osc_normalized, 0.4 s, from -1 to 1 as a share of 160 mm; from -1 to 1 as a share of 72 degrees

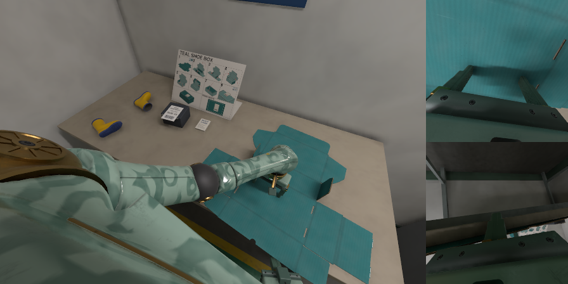R 285 -79 754, 71 41 -57, -50 87 0, 0. L 485 40 795, -1 0 -100, 0 100 0, 100. Base. Head 35 50. Camera 101 44 1456, 53 37 -76, 57 -82 0

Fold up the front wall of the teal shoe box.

[0.011, 0.002, 0.008, 0.000, 0.000, 0.000, 1.00, -0.002, -0.001, -0.002, 0.000, 0.000, 0.000, -0.82, 0.000, 0.000, 0.000, 0.000, 0.000]
